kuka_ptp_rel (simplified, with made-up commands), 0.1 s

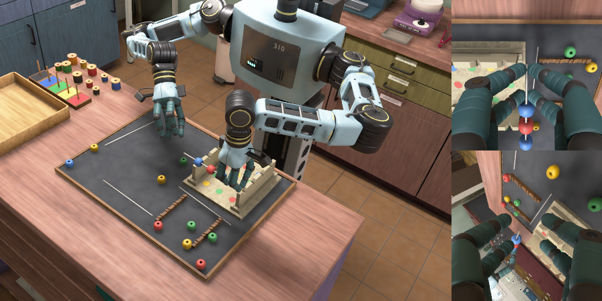R joints 50 51 -46 128 -114 65 39, 478 -61 154, 46 59 -66, -71 -20 -68, 33, tips 19 -25 131, 19 24 131, -19 24 131, -19 -24 131. L joints 95 40 -84 93 -88 101 54, 501 172 140, 0 5 -100, 100 0 0, 0, tips 19 8 131, 19 -8 131, -19 -8 131, -19 8 131. Torso joints 685. Base. Camera 1174 576 949, -62 -41 -67, -61 79 8

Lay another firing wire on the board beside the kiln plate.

R: PTP_REL {A1 1.07, A2 1.27, A3 -0.35, A4 -1.89, A5 3.64, A6 3.37, A7 -7.62}
R: GRIP(32.3)
L: PTP_REL {A1 -0.44, A2 2.28, A3 0.15, A4 5.17, A5 0.29, A6 -0.23, A7 3.36}
